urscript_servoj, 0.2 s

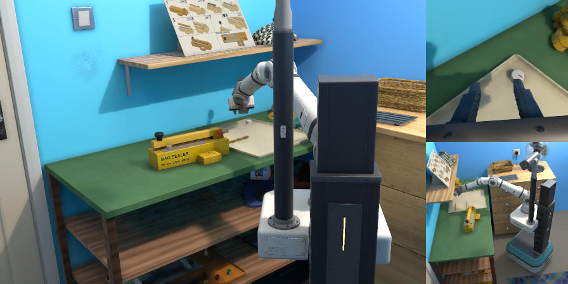R joints -29 58 58 125 -19 62, 858 374 84, 80 13 -58, 20 -98 5, 43. Torso joints 388. Base. Camera -1305 112 624, 94 17 -30, 17 -98 -5
servoj([-0.5073, 1.0061, 1.0128, 2.1798, -0.3389, 1.0820])
rq_move(155)
set_torso([0.388])
set_base([0.000, 0.000, 0.0000])

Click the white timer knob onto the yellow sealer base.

servoj([-0.4783, 1.1350, 0.7969, 2.2363, -0.4167, 1.0746])
rq_move(154)
